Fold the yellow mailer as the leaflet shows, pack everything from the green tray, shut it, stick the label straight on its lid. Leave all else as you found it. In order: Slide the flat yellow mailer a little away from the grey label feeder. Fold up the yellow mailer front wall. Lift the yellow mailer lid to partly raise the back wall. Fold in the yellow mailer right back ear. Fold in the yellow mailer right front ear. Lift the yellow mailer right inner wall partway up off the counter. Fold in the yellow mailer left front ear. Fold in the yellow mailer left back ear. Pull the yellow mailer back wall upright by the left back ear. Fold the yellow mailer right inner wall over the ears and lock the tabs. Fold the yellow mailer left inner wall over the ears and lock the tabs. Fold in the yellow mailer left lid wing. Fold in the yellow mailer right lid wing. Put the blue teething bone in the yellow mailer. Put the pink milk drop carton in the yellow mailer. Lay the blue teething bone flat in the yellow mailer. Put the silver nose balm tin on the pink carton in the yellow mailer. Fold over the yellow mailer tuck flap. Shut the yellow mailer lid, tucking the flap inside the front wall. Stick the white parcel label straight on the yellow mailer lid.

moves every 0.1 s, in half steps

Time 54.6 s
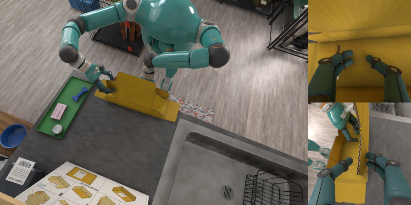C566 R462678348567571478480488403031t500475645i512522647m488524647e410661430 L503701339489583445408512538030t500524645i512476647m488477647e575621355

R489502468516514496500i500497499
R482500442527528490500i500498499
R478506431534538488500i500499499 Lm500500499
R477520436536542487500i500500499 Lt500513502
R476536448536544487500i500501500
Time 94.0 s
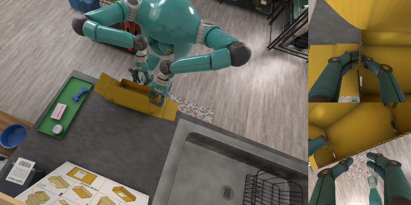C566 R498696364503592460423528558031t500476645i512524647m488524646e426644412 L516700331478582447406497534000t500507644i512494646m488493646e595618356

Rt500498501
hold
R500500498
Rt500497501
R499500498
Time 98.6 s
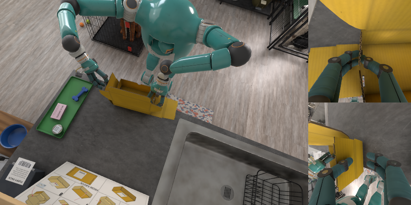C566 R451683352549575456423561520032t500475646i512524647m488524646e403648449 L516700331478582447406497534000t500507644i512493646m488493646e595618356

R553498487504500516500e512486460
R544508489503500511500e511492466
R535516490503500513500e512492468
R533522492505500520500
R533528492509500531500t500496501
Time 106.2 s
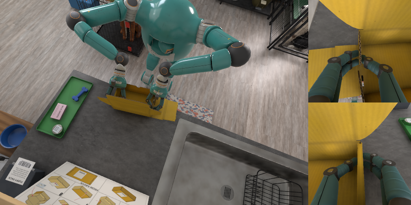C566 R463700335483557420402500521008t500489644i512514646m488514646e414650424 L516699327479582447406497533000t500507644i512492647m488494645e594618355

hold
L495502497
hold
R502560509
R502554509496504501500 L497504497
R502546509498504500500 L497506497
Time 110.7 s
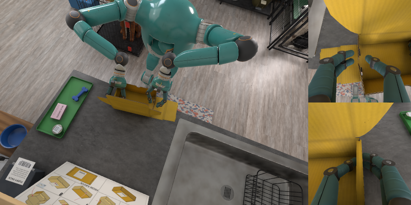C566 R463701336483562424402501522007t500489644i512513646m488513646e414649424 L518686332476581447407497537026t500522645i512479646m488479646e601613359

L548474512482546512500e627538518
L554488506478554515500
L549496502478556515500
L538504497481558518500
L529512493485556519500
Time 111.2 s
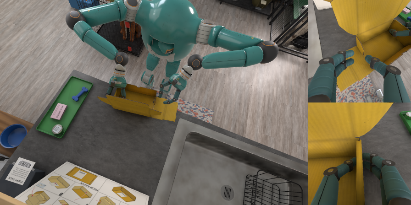C566 R463701336483562424402501522007t500489644i512513646m488513646e414649424 L529682334441566453436497577026t500522645i512479646m488479646e636627368

L519512490490544516500
L511508490495532513500
L504508491495526511500
Ri500495499 L504510491496524509500
L504510491496524509500
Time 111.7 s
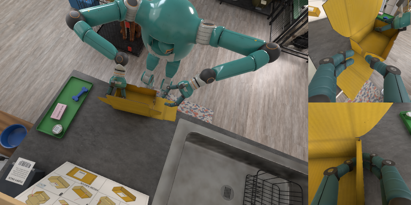C566 R463701336483562424402501522007t500489644i512513646m488513646e414649424 L532684333422555471463496593026t500522645i512479646m488479646e646634374

L504508491496522509500
L502510490496520509500
L502510490498520508500
L502510492498522508500
L500508494496522509500
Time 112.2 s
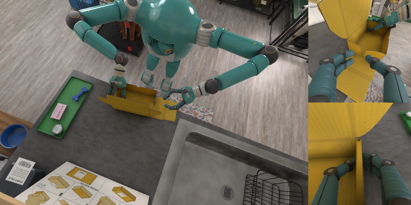C566 R463701336483562424402501522007t500489644i512513647m488513646e414649424 L533686331413548486482497598026t500522645i512479646m488479646e647638373

L500506494496520509500
L500506494498518508500
L501508494498516508500
L502506492498516508500e497522489
L500506492498516508500e499534487
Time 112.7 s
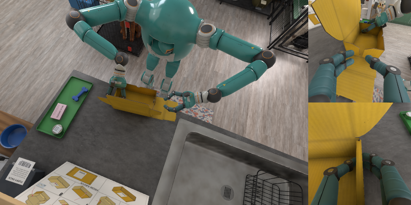C566 R463701336483562424402501522007t500489644i512513647m488513646e414649424 L533687330409540499499499600026t500522645i512479646m488479646e646643370

L500508494498516508500e498546485
L500508494498516508500e501552488
Re502526492 L500508492498516508500e499560487
L502508490498522510500e493576486
L503508488497524512500e489582485
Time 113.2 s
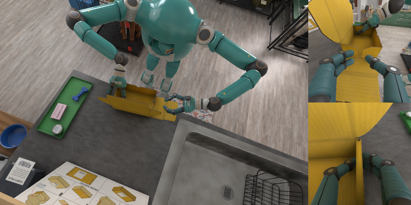C566 R463701336483562424403501522007t500489644i512513647m488513646e414649424 L534688329407534514516502599026t500522645i512479646m488479646e645659367

Rt500503499m500495499 L502510490498514508500e490554489
Le497518497
hold
hold
Lt500501501i500499501m500499501
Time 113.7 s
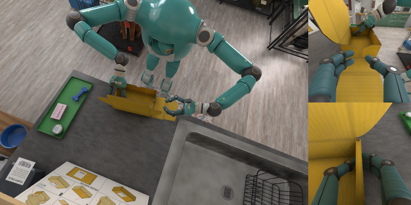C566 R463701336483562424403501522006t500489644i512512646m488512646e414649424 L534689328407531520522504597026t500522645i512479646m488479646e644666365

Lt500515503i500485503m500485503
Lt500543502i500459502m500458502
Lt500564490i500434490m500433490
L500500498t500562480i500441485m500441485
Lt500542478i500458480m500457479
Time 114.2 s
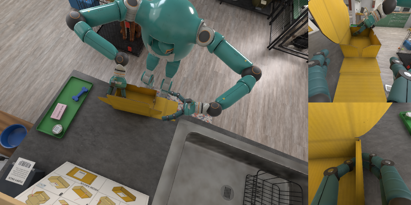C566 R463701336483562424403501522006t500489644i512512646m488512646e414649424 L534689328407531520522504597126t500589636i512414640m488414640e644666365

Lt500521485i500477485m500478485
Lt500507493
Lt500505495
L499502498t500500499i500503502m500503502
L489506501t500496504i500506504m500506504
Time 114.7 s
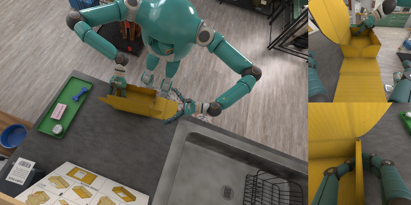C566 R463701336483562424403501522006t500489644i512512646m488512646e414649424 L534689328407531520522504597126t500601627i512401630m488400630e644666365

L476512504e488526491
L463518507502500499500t500495504i500506503m500505503e483540487
L454522509503500497500t500495505i500505503m500505503e475544483
L450524510503500495500t500499501i500499500m500500499e471542482
L448524509503498497500t500491506i500506504m500506504
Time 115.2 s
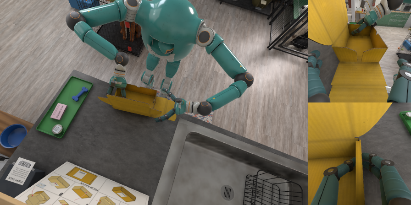C566 R463701336483562424403501522006t500489644i512512646m488512646e414649424 L524694331408533521522502597126t500595633i512407635m488407634e638675362

L456520510502498499500t500496502i500501500m500501500
L469516509t500489507i500508504m500507504
L483510502500500498500t500502499i500499499m500501500
L494504499i500499499m500499499
Lm500498499
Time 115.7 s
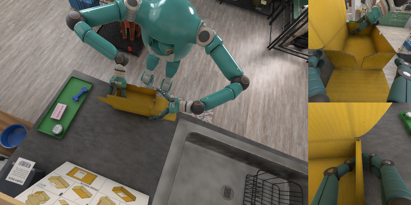C566 R463701336483562424403501522006t500489644i512512646m488512646e414649424 L517697333408534520522500598126t500590636i512410636m488411636e634678359

hold
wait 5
Lt500494505i500505505m500506505
L499502498t500489508i500511508m500512508
Lt500488508i500512508m500512508
L496504499t500487508i500514508m500513508
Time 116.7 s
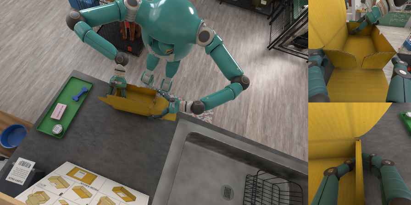C566 R463701336483562423403501522006t500489644i512512646m488512646e414649424 L517697333408534520522500598126t500583641i512417642m488418642e634678359

Lt500498501i500502501m500501500
Ri500495498 Lt500496501i500504501m500502500
Lt500492503i500508503m500504501
Lt500488504i500511504m500508503
Li500511504
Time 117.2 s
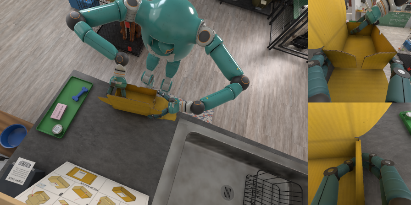C566 R463701336483562424403501522006t500489644i512512646m488512646e414650424 L517698333408534520522500598126t500577644i512421643m488424645e634678359

Lt500485505i500516506m500511504
Lt500487505i500515506
Lt500486505i500517507m500513505
Lt500486504i500513504m500511504
Lt500490503i500508503m500507503
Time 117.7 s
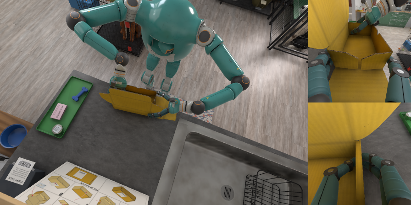C566 R463701336483562423403501522006t500489644i512512646m488512646e414650424 L517697333408534520521500598126t500573646i512429647m488429647e634678359

L496502499t500493502i500504501m500505501
R500518500495500503500t500508497i500492497m500492497 Lt500495502i500503501m500504501
R500512500500500502500t500513494i500488495m500488495 L496498499t500496501i500502501m500503501
R499502498502500500500t500513494i500487495 L496496499t500496501m500502501
R499488498508498500500t500513494m500488495 L496494499t500497501i500502501
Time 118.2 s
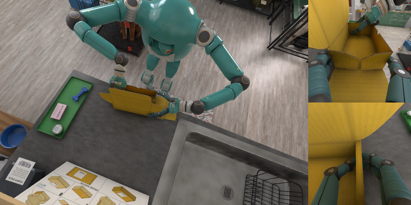C566 R463701336483565425402500522005t500490644i512511646m488511646e414649424 L517697333408534520522500598126t500573645i512427646m488428647e634678359

R500484502506500500500e504478501 L498496500500502500500i500502500m500502501
R504488509502504499500t500512495i500489496m500489496 L502498500500504500500i500501500
R506498516500506500500t500513494i500488495m500488495 L501502502500506500500t500497501
R507502522500508500500t500509496i500492497m500492497 L501502504500510500500
R508500525500510500500 L501500504500512500500t500498501
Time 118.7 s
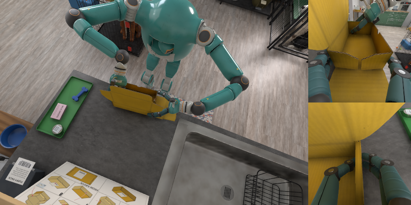C566 R463699339481567428403500526005t500490644i512511646m488511646e415646424 L517696333409534525526500596126t500574645i512427646m488428647e633678358

R510500527500512500500t500510495i500490496m500491496 L501500504500512500500
R508500527500512500500t500512494i500489495m500489495 L502502507500510500500m500501500
R508500527500512500500t500513494i500488495m500488495 L502502507500510500500
R507500522500510500500t500511495i500490496m500490496 L501500504500510500500
R504502516500506500500t500508496i500492497m500492496 L500500502500508500500
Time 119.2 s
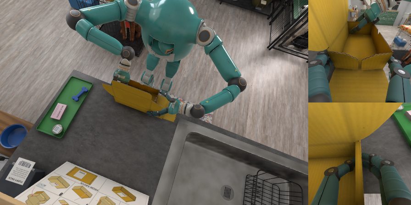C566 R465699346473567431407500536004t500490644i512511646m488511646e416646422 L518696335412534534536500593126t500575645i512427646m488428646e630679357

R503502511500504500500t500510495i500491496m500491496
Rt500509496i500492497m500492497
Ri500491497m500491497
Ri500492497m500492497
Rt500508496
R500500500t500504499i500496499m500496499 L500500500t500499500
R500498500t500499500i500501500m500501500 Lt500501500i500499500m500499500
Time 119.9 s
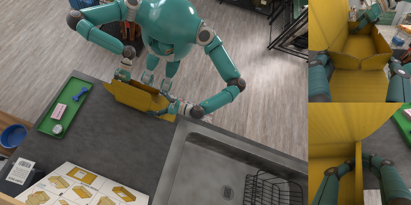C566 R465699347472567431407500537005t500489644i512511646m488512646e417646421 L518696335413534536538500592126t500575645i512427646m488428646e630680357

R500490500507500498500t500498500i500502500m500502500 L500498500t500502500i500498500m500498500
R499476498514500493500t500497500i500503500m500503500 L500498500t500503499i500497499m500497499
R499452496525500490500t500497500i500504500m500504500 L507496498t500503498i500496498m500496498
R505426497538500487500t500491500i500509500m500509500 L516494496t500507495i500492495m500492495
R536430503542500490500t500490501i500509500m500509500e541442475 L525492490t500508495i500491495m500491495
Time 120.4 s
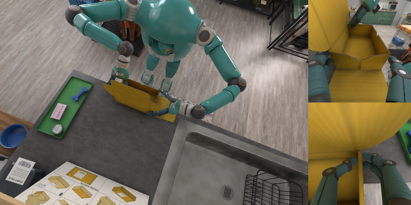C566 R465689347477580445407499538016t500484645i512516646m488517647e418638422 L519695335413534536538500593126t500580643i512422644m488423645e631679357

R578456510538502495500 L535490486
R593502507533502500500t500495501i500504500 L543488486503498495500t500503499i500497498
R582546496524502502500 L550482490510494486500
R552570491514500503500 L552478499514490477500
R523574491 L550474505518486471500t500499500
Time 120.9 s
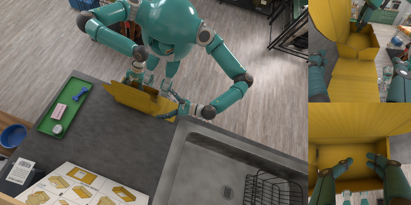C566 R485692347477592468408490537031t500475646i512524646m488524647e436636407 L531691332415540534533491594126t500586640i512416640m488416641e637672360

R506562493 L552474507520484470500
R500544498 L552474507520484470500
R500530500 L546478506518486471500
R500522500 L534484503512490478500
R498522501 L520492501507494487500
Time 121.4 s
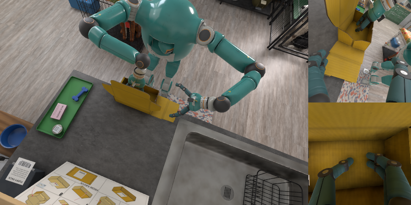C566 R486702346477591466408490537030t500477645i512524646m488524646e436641404 L544685334423556530515469594126t500585639i512416640m488416641e644658365

L507496498503498495500
R496522501t500497501 L500500498
hold
Rt500496501
hold
Rt500496502
Rt500495502m500499501 L497500497
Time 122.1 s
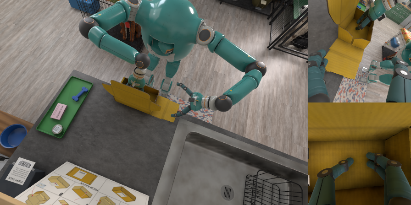C566 R486702346477591467408491537031t500477645i512524646m488524646e436641404 L545685334424557530513468594126t500585639i512416640m488416641e644657366

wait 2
Rt500494502
Rm500499501 Lt500500501i500501501m500500501
Lt500497502i500503502m500503502
Rt500494502 Lt500493504i500507504m500507504
Lt500491505i500508505m500509505
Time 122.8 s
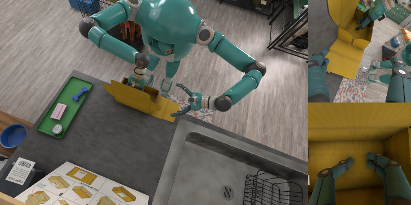C566 R486702346477591466408491537031t500476645i512524646m488524646e436641405 L545684334424557530513468594126t500581642i512420643m488420643e644658366

Rt500493502 Lt500493504i500507504m500508504
hold
Lm500502501
Rt500493503m500499502 Li500501501
Lt500499500i500503501m500501500
Rt500492503 L500500498502498499500t500491500i500511501m500510500
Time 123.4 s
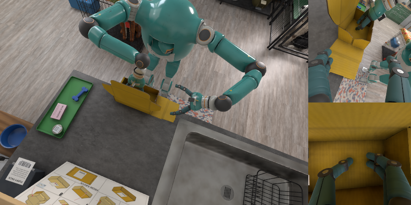C566 R486702346477591466408491537031t500476646i512524646m488523647e436641405 L545684334424557530513468594126t500575645i512426646m488426646e644658366

R498522500m500500501 L502502499505494495500t500488500i500513500m500512500
R498520500 L505504497508490492500t500489500i500511500m500512500
L507506498511486490500t500491500i500510500m500511500e507480506
Rt500492502m500501501 L509506498513484489500t500493500i500511500m500511500
Rm500501500 L509506498514482487500t500494500i500511500m500511500
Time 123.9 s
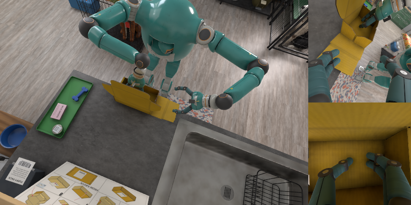C566 R486702346477591467408491537031t500475646i512524646m488523647e436641405 L547685334425561527499458591095t500558646i512446647m488446647e645654367

L509506496514482487500t500494500i500511500m500511500
Rm500502500 L509506496513484489500t500493500i500511500m500512500
L507506498513484489500t500493500i500511500m500512500
Rt500491501 L507506498514484487500t500492500i500511500m500512500
R498520500 L509506498514484487500t500491500i500512500m500512500
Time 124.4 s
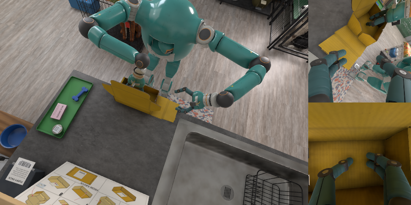C566 R486702346478591466408491537031t500476645i512524646m488523646e436641405 L549687334429566523480449583069t500548646i512462647m488463647e646652369

L509508498514484487500t500491500i500512500m500512500
Rt500491502 L509508498513484489500t500491500i500512500m500512500
Rm500502501 L507506496513484489500t500490500i500506500m500505500
L507506496514482487500t500488500i500505500m500505500
Rm500503501 L507506498514482487500t500488500
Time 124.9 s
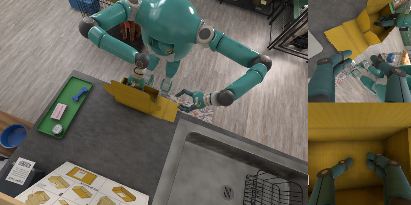C566 R486702346477591467408491537031t500475645i512524646m488523646e436641405 L552688333433571521461442571042t500533646i512474647m488475647e647650369

L509506498513484489500t500496499i500505499m500504499
Rt500491503 L509506496513484489500t500487496i500512497m500511497
L509506496514484487500t500496499i500503499m500502499
L507506498514484487500t500487497i500507498m500507498
Rm500503502 L507506498513484489500t500502502i500494502m500494502
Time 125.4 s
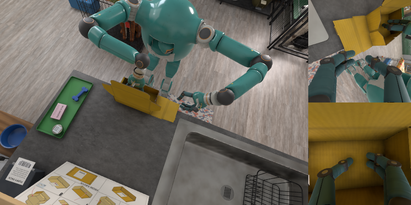C566 R486702346478591466408491537031t500476645i512524646m488524646e436641405 L554690333438576520444440557021t500520643i512482645m488482645e647649369

L509508498513482489500i500495501
L509508498514482487500
L507506498514484487500i500497500
L507506496513484489500m500499500
Rm500504501 L509506496513484489500
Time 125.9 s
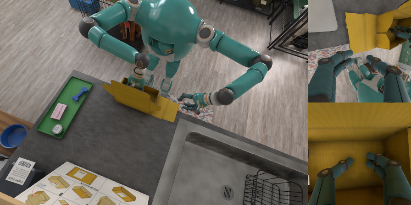C566 R486702346477591467408491537031t500475645i512524646m488523647e436641405 L557691333444580520430441539032t500525646i512476646m488476647e646649369

L507506496513486489500
Rt500491502 L503506497510490492500
Rm500504501 L502504499505494495500
Rt500491502
hold
Rm500504501
hold
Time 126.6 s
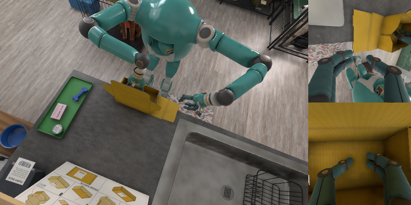C566 R486702346477591467408491537031t500476645i512524646m488524646e436641405 L558692333446582521424442530032t500525646i512476646m488476647e645649368

L499514498
Rt500491502 L496536499
L489554501
L480562505
L466548512
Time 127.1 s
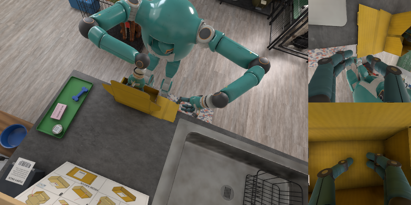C566 R486702346477591467408491537031t500476645i512524646m488524646e436641405 L555702334446582521424442531032t500525646i512476646m488476647e645652367

Rm500505502 L452520519
L453480515499498496500
L466444504496498491500e476484480
L473426491493500488500e469478476
L468426481491498487500e460480469
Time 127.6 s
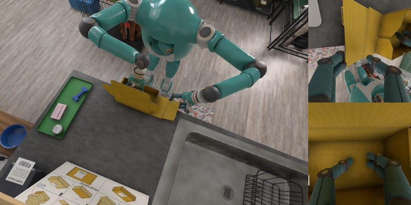C566 R486702346477591467408491537031t500476645i512524646m488524646e436641405 L545695336451585519421448531032t500525646i512475646m488476647e638652361

L458434479486494488500e453482467
L448438478480492491500i500501500e450480469
L441444489477492494500i500502500e453478474
L439448505478490498500m500501499e459476483
L435458519479490501500
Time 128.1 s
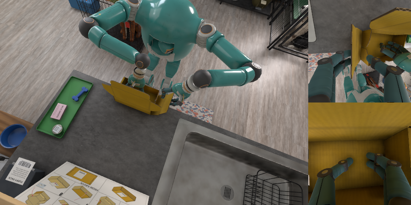C566 R486702346477591467408490537031t500476645i512524646m488524646e436641405 L532678333456590500415459533033t500525646i512475647m488475647e625646354

L431468526481492501500i500502500
Rt500492503 L436476523487496501500m500502500
L450488518494498499500i500501500
L482494506500500500500i500499500
Rt500491502 L519496490i500499500
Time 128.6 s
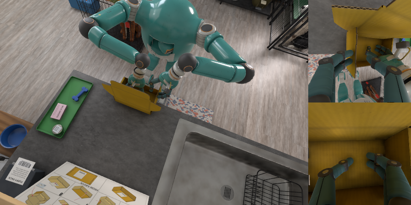C566 R486702346477591467408491537031t500476645i512524646m488524647e436641404 L518672338457589489414462534032t500525646i512477647m488475647e614642350

L547484477504502501500
L558466474506502501500
L549456477
L531456485
L512468493m500499500
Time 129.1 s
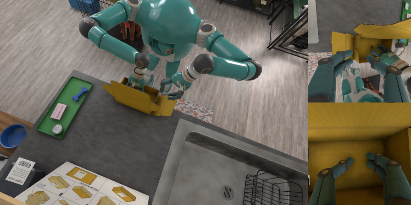C566 R486702346477591467408491537031t500476645i512524646m488524647e436641405 L530663333455589492415460534032t500525646i512476647m488477647e622641354

Lm500499500
hold
hold
hold
L503504495500500502500
L522520487501498511500
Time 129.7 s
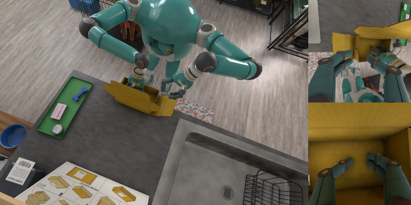C566 R486702346477591467408491537031t500476645i512524646m488524647e436641404 L531662333455589492415460534032t500525646i512476647m488476647e623640354

L545540476505498520500e573518537
L569562464509498529500e604522564
L585578458509496537500
L587588458509496537500
L576586462508496535500
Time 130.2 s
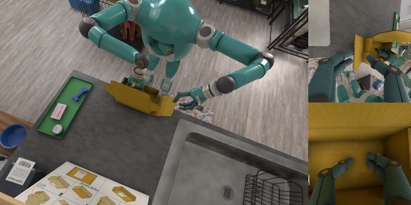C566 R486702346477591467408490537031t500476645i512524646m488524647e436641405 L549678325433574496428436528032t500525646i512476647m488476647e647645371

Rm500506501 L537586474505498522500
L500576494
L464538511500500500500
Rt500491502 L448498520
Rm500505502 L443472521
